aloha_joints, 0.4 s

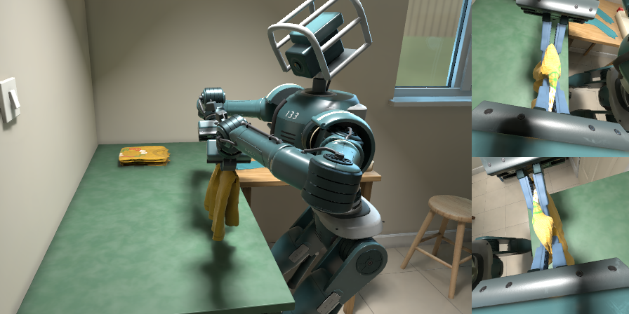R joints 81 37 -67 129 98 -66 0, 311 23 239, -5 67 -74, 100 3 -4, 8. L joints 105 67 -95 136 124 -49 -32, 303 81 242, -3 -74 -67, -100 5 -1, 7. Torso joints 316. Base. Camera 436 1079 616, -15 -93 -33, -99 15 3
[1.840, 1.173, -1.651, 2.381, 2.156, -0.863, -0.554, 0.06, 1.419, 0.648, -1.177, 2.249, 1.703, -1.146, 0.006, 0.08, 0.316, 0.000, 0.000, 0.000]

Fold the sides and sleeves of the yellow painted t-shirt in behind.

[1.819, 1.192, -1.652, 2.444, 2.153, -0.873, -0.584, 0.05, 1.407, 0.666, -1.204, 2.393, 1.567, -1.102, 0.218, 0.06, 0.315, 0.000, 0.000, 0.000]
